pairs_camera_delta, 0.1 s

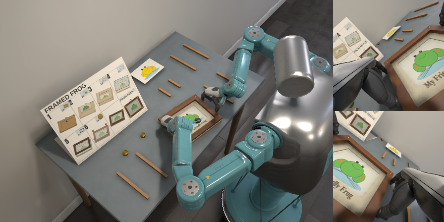R 208 -29 1516, -5 64 77, -63 -62 47, 54, tips 11 0 124, 13 95 125, 6 44 73. L 18 94 1422, 6 56 83, 64 61 -46, 54, tips 11 0 124, 13 -94 125, 6 -44 73. Base. Camera 1234, -1 -60 -80

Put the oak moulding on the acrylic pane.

R: position x=-2 y=+2 z=-1 rotation rx=-0.2 ry=-0.4 rz=-0.1 grip=-1 thumb thumb_x=+4 thumb_y=+0 thumb_z=+0 index index_x=+3 index_y=-2 index_z=+0 middle middle_x=+0 middle_y=+0 middle_z=+0 | L: position x=+2 y=+0 z=+1 rotation rx=+0.2 ry=+0.4 rz=+0.2 grip=-1 thumb thumb_x=+4 thumb_y=+0 thumb_z=+0 index index_x=+2 index_y=+0 index_z=+0 middle middle_x=+0 middle_y=+0 middle_z=+1 | base forward=+0 left=+0 turn_left=+0.0
